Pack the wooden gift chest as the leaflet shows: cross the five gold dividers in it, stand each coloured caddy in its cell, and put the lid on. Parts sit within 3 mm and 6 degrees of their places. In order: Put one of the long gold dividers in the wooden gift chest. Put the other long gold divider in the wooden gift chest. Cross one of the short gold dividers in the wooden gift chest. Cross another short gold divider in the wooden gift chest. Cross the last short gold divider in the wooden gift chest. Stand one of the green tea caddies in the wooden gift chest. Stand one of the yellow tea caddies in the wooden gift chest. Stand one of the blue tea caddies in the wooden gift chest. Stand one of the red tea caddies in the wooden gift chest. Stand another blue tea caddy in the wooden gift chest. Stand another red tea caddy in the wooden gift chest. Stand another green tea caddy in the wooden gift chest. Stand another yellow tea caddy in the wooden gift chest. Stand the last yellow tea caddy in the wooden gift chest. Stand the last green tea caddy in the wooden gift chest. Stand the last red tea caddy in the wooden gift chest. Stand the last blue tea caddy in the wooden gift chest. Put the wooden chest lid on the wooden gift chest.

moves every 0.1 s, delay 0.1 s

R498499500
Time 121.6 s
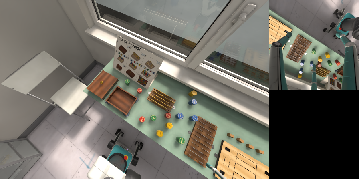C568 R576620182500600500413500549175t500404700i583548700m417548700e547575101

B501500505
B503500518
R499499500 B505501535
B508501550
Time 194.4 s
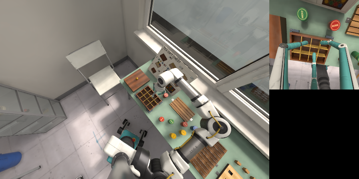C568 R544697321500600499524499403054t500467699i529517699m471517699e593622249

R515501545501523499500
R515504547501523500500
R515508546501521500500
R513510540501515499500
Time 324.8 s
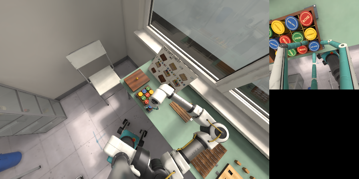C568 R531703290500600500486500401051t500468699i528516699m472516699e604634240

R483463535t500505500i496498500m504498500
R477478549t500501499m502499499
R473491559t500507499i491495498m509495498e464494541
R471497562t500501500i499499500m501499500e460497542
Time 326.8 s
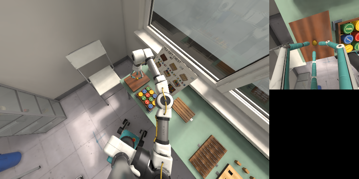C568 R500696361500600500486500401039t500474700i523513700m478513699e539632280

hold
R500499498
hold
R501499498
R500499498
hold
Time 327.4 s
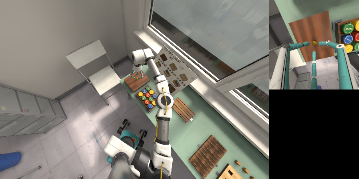C568 R500696361500600500486500401039t500474700i523513700m478513699e539632280

hold
hold
R501511498
R502522498t500503500i497498500m502499500
R502529498t500504499i496497499m504498499
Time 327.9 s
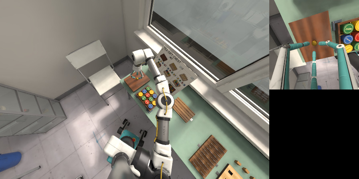C568 R500698361500600500487500401039t500474700i522513700m478513699e541633281

R501528499t500511497i487492496m513492496
R499518498t500501500i498499500m501499500
Ri503502501
Rt500496501i506503502m495503502
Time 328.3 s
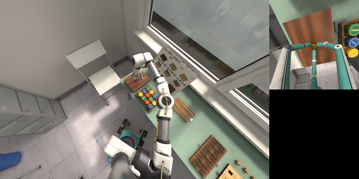C568 R501706360500600500487500401025t500480699i516509698m483510698e542637281

Rt500502501i499499501m501500501
Rt500504500i496498500m503498500
Rt500505500i495498500m504497500
Rt500506500i495498500m504497500
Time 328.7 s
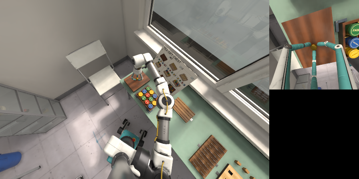C568 R501707360500600500486500401025t500481700i516509699m483510699e542637281

Rt500501500i496497500m504498500
Rt500505498i494496498m506497498
Rt500515494i483489492m518490492
Rt500525490i471483486m529483486
R499497499t500527489i468482484m531481484
R499488499t500526490i469481484
R499477499500499500500
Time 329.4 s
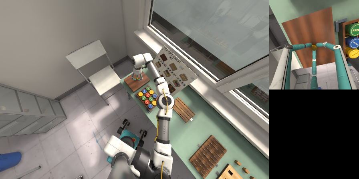C568 R501707360500600500487500401019t500484698i513509699m486509699e542637280

R499463499500498500500t500525491
R500455498500496500500
R503455493500490500500
R506461487500483500500
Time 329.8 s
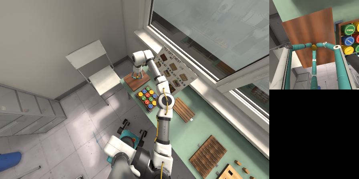C568 R501695360500600500490500401019t500484699i513508699m486509699e541630280

R511474480500478500500
R514485475500476500500
R516493471500476500500
R516496471500476500500
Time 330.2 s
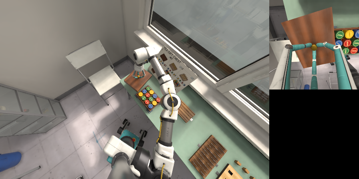C568 R505687354500600500514500401019t500484699i513508699m486509699e552626276

R516497471500476500500
R515498472499476500500
R515499473499476500500
R514499473499476500500
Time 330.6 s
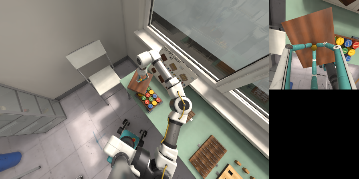C568 R510687345500600501541501409019t500484699i513508699m486509699e564626272

R514499474499476500500
R514498474499476500500
R514498474499476500500
R514498474500476500500
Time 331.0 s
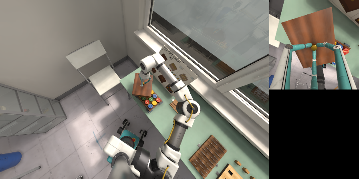C568 R515687336500600500565500424019t500484699i513508699m486509699e573627267

R514498473500476500500
R514498473500476500500
R514498473499476500500
R515498472499476500500t500524491i469480483m531479484
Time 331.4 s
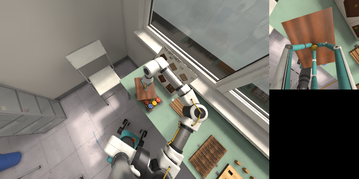C568 R520687327500600501584500446019t500484699i513508699m486509699e582628262

R516498471499476500500
R516499470499476500500
R517503469500477500500
R516507470500479500500
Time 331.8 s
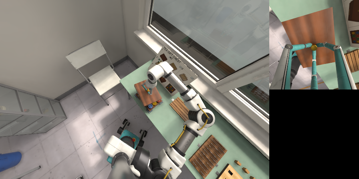C568 R526687318500600500596500471019t500484699i512508699m486508699e590629255

R511514478500486500500
R505517488
R500514496
R499507499
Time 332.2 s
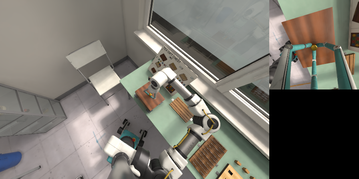C568 R530692311500600500599500487019t500484699i512508699m486508699e594633251

hold
hold
hold
Ri470479484m531480484
hold
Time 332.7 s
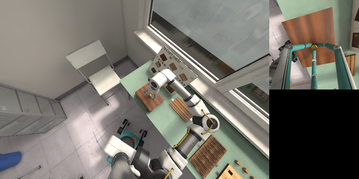C568 R530693311500600500599500487019t500484699i512508699m486508699e594634251

R498498500
hold
hold
hold
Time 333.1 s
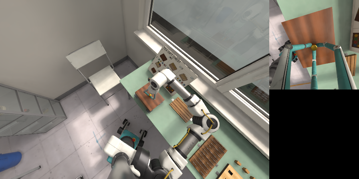C568 R530693311500600500599500487019t500484699i513508699m486508699e594634251

R498499500
R498501501499499499500
R498503501
R498504501498499498500
R499505500499499499500
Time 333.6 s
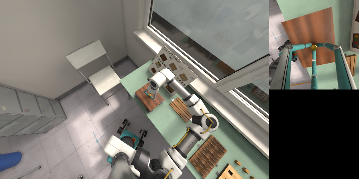C568 R529695311501600499599499488019t500484699i513508699m486508699e593634252

R499505500
R499505500
R499505499
R498505499
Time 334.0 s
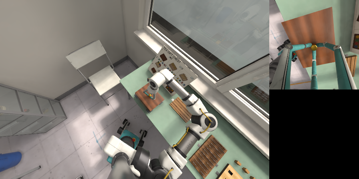C568 R530697311501600498599499488019t500484699i513508699m486508699e593635252

R499505499
R499505500
R499505500
R499504500
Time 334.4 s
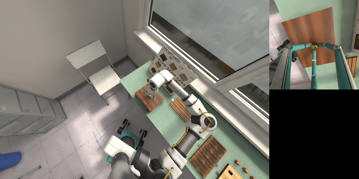C568 R530699311501600498599499488019t500484699i513508699m486508699e594636252

R498504499
R499504499
R499504499
R499503500
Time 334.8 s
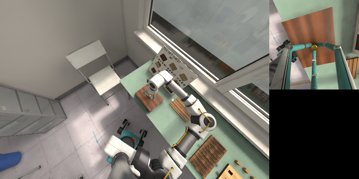C568 R530701311501600499599499488019t500484699i513508699m486508699e594637252

R498502500
R498502500
hold
hold
R499498500
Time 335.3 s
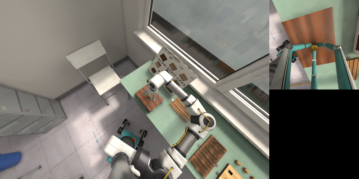C568 R530702312501600498599499488019t500484699i512508699m486508699e594638253

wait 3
R499499499t500518494i477484489m524484489
Rt500506498i492494497m508495497
Rt500499500i501500500m499500500
Rt500499500i501501500m499501500
Rt500499500i501501500m499501500
Rt500498500i501501500m498501500
Rt500495500i506503500m495502500
Rt500493500i507504500m494503500
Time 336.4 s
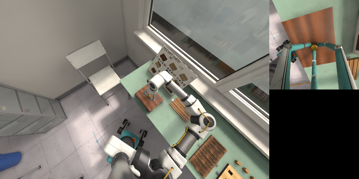C568 R530702312501600499599499488028t500479699i517511699m482510699e594638253

R498499500
Ri503501500
R498498500
R499490499501500500500
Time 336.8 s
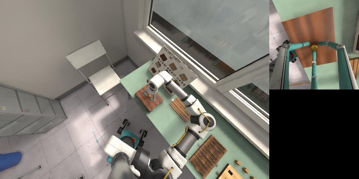C568 R530702312501600498599499488039t500474699i523513699m477513699e594638253

R499480499502500501500t500497500i503502500m497502500
R499465496t500491500i508504500m492505500
R499454492t500486500i512507500m488507500
R499450482t500484500i514508500m486508500
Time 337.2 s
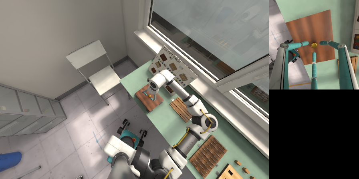C568 R530693311500600500599500488058t500464699i531518699m469517699e594634251

R499452471t500484500i514508500m485509500e508476485
R499458459t500484500i515508500m485509500e512469476
R499463452t500484500i515509500m485509500e514468471
R498468450t500484500i515509500m486508500
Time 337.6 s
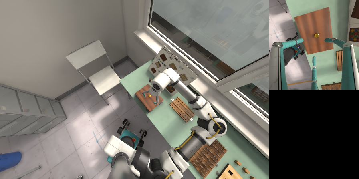C568 R530678299500600501599500488103t500441699i550529700m450529700e598623245

R498472452t500484501i514509500m486508500
R499478461t500484501i514508500m486508500
R499482470t500484500i514508500m486508500
R499489482t500484500i514508500m486508500
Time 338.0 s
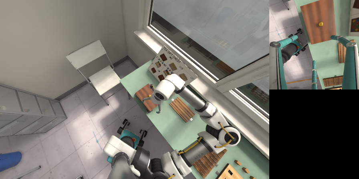C568 R530670285500600501599500488148t500419700i570540700m430540700e601619238

Rt500485499i514508499m486508499
hold
Ri504502500m496502500
hold
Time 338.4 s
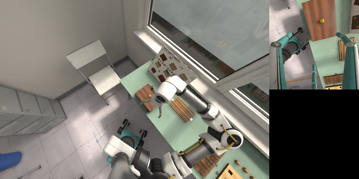C568 R530669283500600500599500488175t500404699i584549699m416548699e601618237

hold
hold
hold
hold
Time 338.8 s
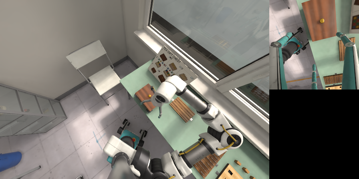C568 R530669283500600500599500488175t500404699i584548700m416548700e601618237

hold
hold
hold
hold
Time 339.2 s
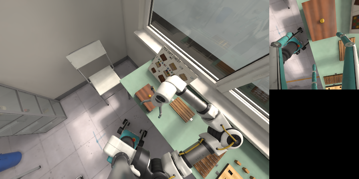C568 R530669283500600500599500488175t500404699i584548700m416548700e601618237

done
